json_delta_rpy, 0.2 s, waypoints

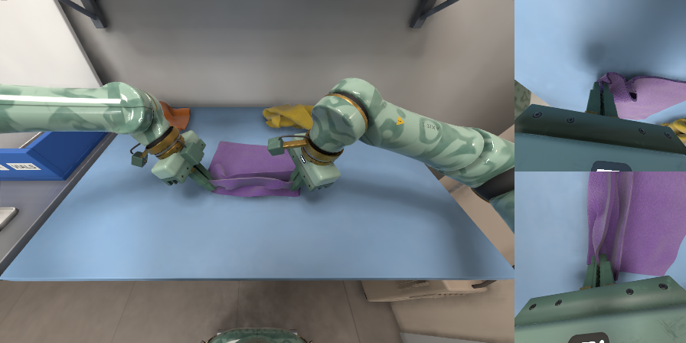R 486 -90 824, 9 18 -98, 94 32 15, 3. L 485 114 825, -9 -47 -88, 98 -21 1, 3. Base. Head 0 50. Camera 240 0 1165, 64 0 -77, 0 -100 0

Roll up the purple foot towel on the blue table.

{"right": {"position": {"x": -10.0, "y": 0.0, "z": 10.0}, "rotation": {"roll": -0.1, "pitch": -0.1, "yaw": -0.2}, "grip": 0.02}, "left": {"position": {"x": -10.0, "y": 0.0, "z": 10.0}, "rotation": {"roll": -0.1, "pitch": -0.5, "yaw": -0.1}, "grip": 0.00}, "base": {"forward": -0.2, "left": -0.3, "turn_left": 0.0}, "head": {"pan": 0.0, "tilt": -0.6}}
